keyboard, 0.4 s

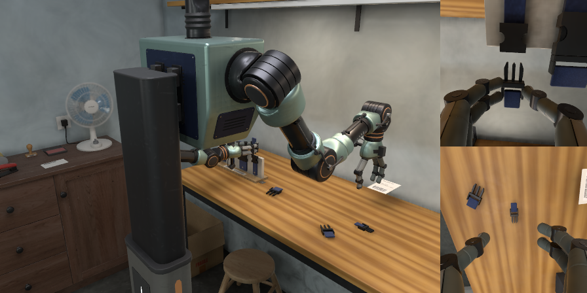R 481 543 1161, 0 100 0, 83 1 56, 69, tips 0 -43 146, 12 42 146, -12 43 147. L 129 555 1589, 81 -1 58, -58 -1 81, 26, tips 0 20 144, 12 -23 146, -12 -23 146. Base. Camera 724, -1 33 94, 100 2 0

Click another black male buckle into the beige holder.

R> x1 L> d1 f1 w1 x14
